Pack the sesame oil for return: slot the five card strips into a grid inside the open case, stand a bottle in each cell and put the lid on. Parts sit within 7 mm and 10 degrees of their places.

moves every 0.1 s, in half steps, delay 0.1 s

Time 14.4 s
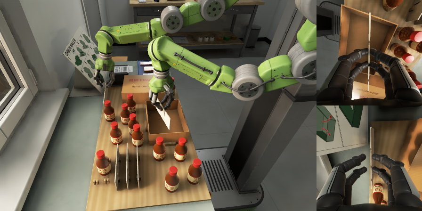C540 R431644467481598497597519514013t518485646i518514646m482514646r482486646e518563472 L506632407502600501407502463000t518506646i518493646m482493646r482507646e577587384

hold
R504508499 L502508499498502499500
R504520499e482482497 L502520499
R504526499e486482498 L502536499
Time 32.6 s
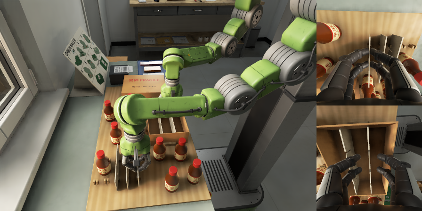C540 R518647418501600499600499507038t518473646i518527646m482527646r482473646e578588466 L485646346500600500401500488000t518507646i518493647m482494646r482507646e560586366

R502468542488548505500 L506418508500460500500
R503476561486556504500 L510414515501450498500
R503480570486560504500 L517422528501444498500
R504482572486560504500 L526436541501444498500
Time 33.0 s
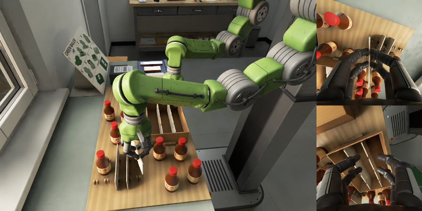C540 R518641427495599490596502471038t518473646i518527646m482527646r482473646e586589472 L486629348500600500409500459000t518507646i518493647m482494646r482507646e560582366

R504480572488560507500 L537452554502444499500
R505480570488560507500 L544466565502444499500
R505482568490558507500 L551482575501444498500
R504482568491558510500 L557492583501444496500
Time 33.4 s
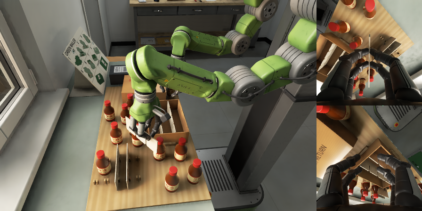C540 R518637442485597484574501432038t518473646i518527646m482527646r482473646e598590478 L494620359499600501433500426000t518507646i518493647m482494646r482507646e566581370

R505482564494560513500 L560498588503444497500
R505482562496560515500e552510507 L560500590502444499500
R505484562498560516500e548514506 L560500590501444498500
R505484562498560514500e541516503 L560502588501446496500e562468518
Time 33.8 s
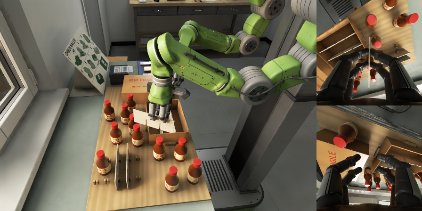C540 R518633456469594489538502407038t518473646i518527646m482527646r482473646e610591479 L506619378499600501468500405000t518507646i518493647m482494646r482507646e577585376

R504482559498560516500e537510502 L556508581502446499500e561458511
R502484557498558516500e534500504 L549520574502446499500e548490506
R503490549498554514500 L540538555502462499500
R501494540499548512500 L527552537502480499500
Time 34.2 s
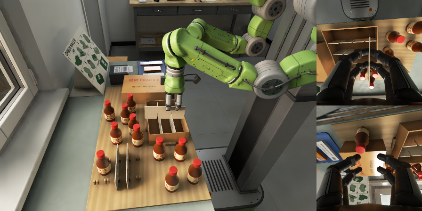C540 R519629469457590503495501400038t518473646i518527646m482527646r482473646e618593479 L518622394499600501506501400000t518507646i518493647m482494646r482507646e589581379

R501506527500530506500 L513550518
R500518515 L504534507
R500514506 L502516501
hold
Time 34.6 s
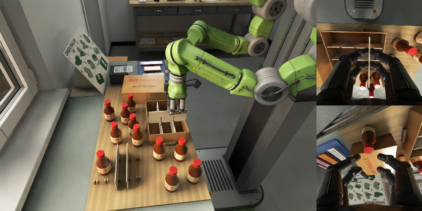C540 R519631475455589511477500403038t518473646i518527646m482527646r482473646e621593480 L520631398500600501511501401000t518507646i518493647m482494646r482507646e592587379

hold
hold
hold
hold
R501500498 L500500500
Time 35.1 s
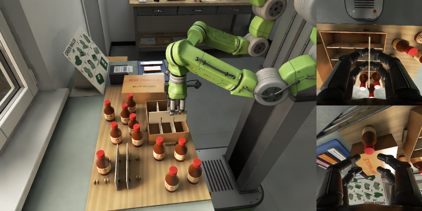C540 R519631475455589511477500403038t518473646i518527646m482527646r482473646e621593480 L520631398500600502511502401000t518507646i518493647m482494646r482507646e593588379

L501500498
L501500498
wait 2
L502506501
L502514501500502500500
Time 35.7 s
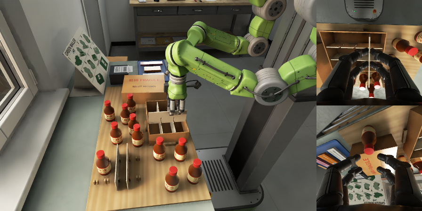C540 R519631475455589511477500403038t518473646i518527646m482527646r482473646e621593480 L520631398500600502511502401000t518507646i518493647m482494646r482507646e592588379

L502518501
L500520500
L500524500
L500528500
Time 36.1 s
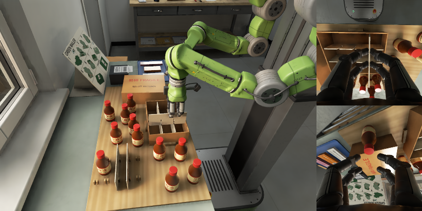C540 R519631475455589511477500403038t518473646i518527646m482527646r482473646e621593480 L520635398500600502510502401000t518507646i518493647m482494646r482507646e593589379

L502540499
L502548499
L502546501
L502540501
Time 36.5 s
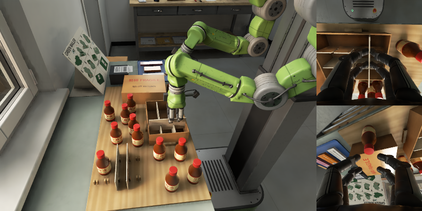C540 R519631475455589511477500403038t518473646i518527646m482527646r482473646e621593480 L520643398500600502510501401000t518507646i518493647m482494646r482507646e594593379

L500528500
L501518498
L502510499
hold
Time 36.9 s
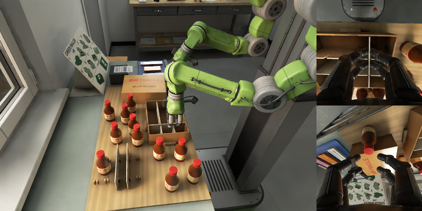C540 R519631475455589511477500403038t518473646i518527646m482527646r482473646e621593480 L520650398500600502510502401000t518507646i518493647m482494646r482507646e594595378

hold
Lt500493497i500510496m500509496r500490496
Lt501500500i500501500m500501500r500499500
Lt500501500i500499500m500499500r500501500
Lt500502500i500499500m500499500r500502500
Lt500502499i500498499m500498499r500502499
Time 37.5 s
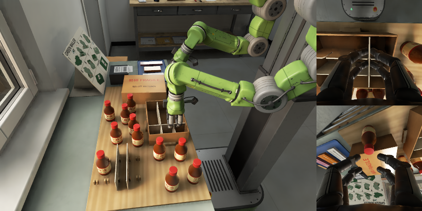C540 R519631475455589511477500403038t518473646i518527646m482527646r482473646e621593480 L520650398500600502510502401001t519508647i518492647m482492647r482509646e594595378

Lt500503500i500498500m500498500r500503500
Lt500505500i500494500m500494500r500506500
Li500495500r500504500
Lr500502500
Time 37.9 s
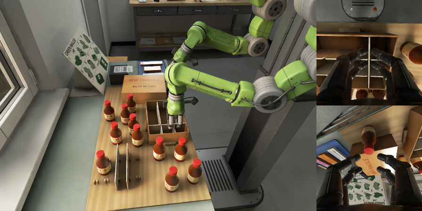C540 R519631475455589511477500403038t518473646i518527646m482527646r482473646e621593480 L520651398500600502510502401008t519513647i518488647m482488646r482513646e594595378

hold
L500486500500502500500
L500466500500506500500
L498446493500520500500
